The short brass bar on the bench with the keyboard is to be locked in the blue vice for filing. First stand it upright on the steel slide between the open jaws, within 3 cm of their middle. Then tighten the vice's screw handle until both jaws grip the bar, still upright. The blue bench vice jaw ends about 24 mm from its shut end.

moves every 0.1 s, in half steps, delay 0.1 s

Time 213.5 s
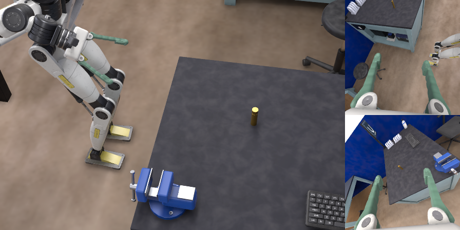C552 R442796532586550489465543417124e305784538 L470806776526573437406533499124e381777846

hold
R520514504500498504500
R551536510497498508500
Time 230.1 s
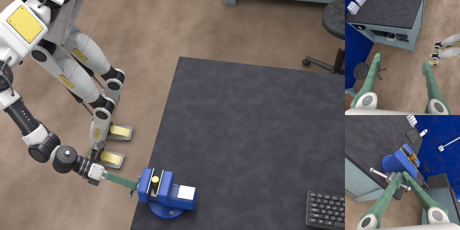C552 R448884464589542482526422444000e343797517 L470806776526573437406533499124e381777846

R494584481
R503584512
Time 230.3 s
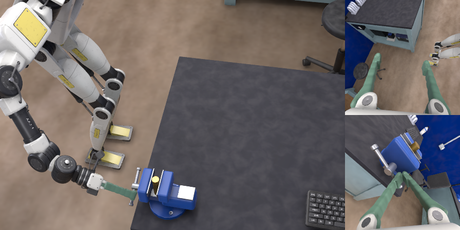C552 R447892461589542482526421444000e349802516 L470806776526573437406533499124e381777846

R509572545
R513550568
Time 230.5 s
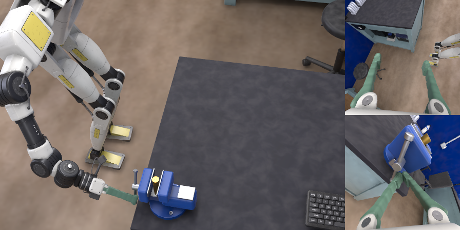C552 R448900464589542482526421444000e353806515 L470806776526573437406533499124e381778846

R516516580
R516486580
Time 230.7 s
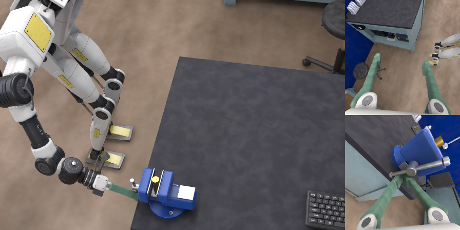C552 R450902474589542481526421444000e353805515 L470806776526573437406533499124e381777846

R517450570
R517428552e436456511
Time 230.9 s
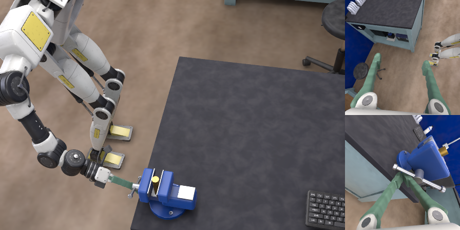C552 R451899479589543481526422443000e348802516 L470806776526573437406533499124e381777846

R510414517e434460515
R503416486e444466516
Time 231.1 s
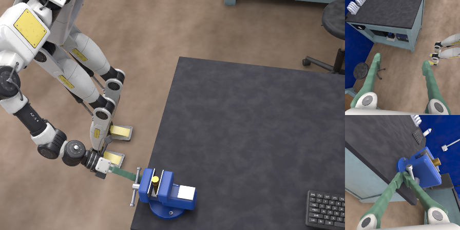C552 R452890482588543481526422444000e341797518 L470806776526573437406533499124e382778846

R495430451e462474512
R491458431e485494504
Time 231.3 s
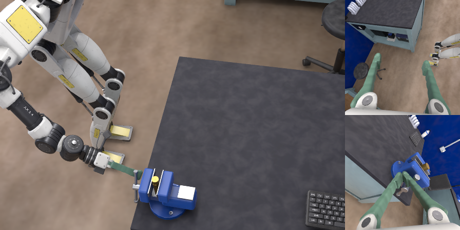C552 R451883478589543482526422444000e337795519 L470806776526573437406533499124e381777846

R489488418
R485520418
